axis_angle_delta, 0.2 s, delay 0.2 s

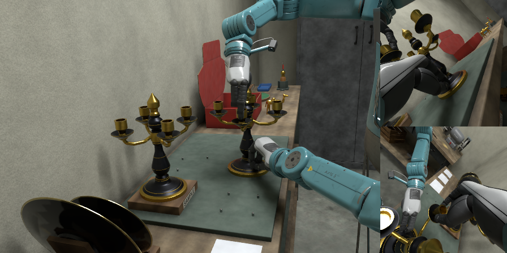R 435 61 200, 1 -1 -100, -5 100 -1, 9, tips 14 29 124, 15 63 125, 7 43 67. L 406 18 40, 41 -51 -76, -47 59 -65, 0, tips 13 -45 122, 19 -52 125, 4 -51 125. Camera 288 810 408, 34 -89 -30, -94 -33 -8

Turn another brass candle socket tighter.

right position: 0.1 -0.1 0.0; rotation: 0.02 0.00 -1.00 20.3; gripper: 0.0; thumb: 0.5 2.9 -1.2; index: 0.5 -3.1 -1.4; middle: 0.0 0.1 -0.4
left position: 0.1 0.0 -0.9; rotation: 0.59 0.78 0.21 1.0; thumb: 0.3 -1.2 -0.5; index: 0.0 1.4 -0.6; middle: 0.0 0.6 -0.2
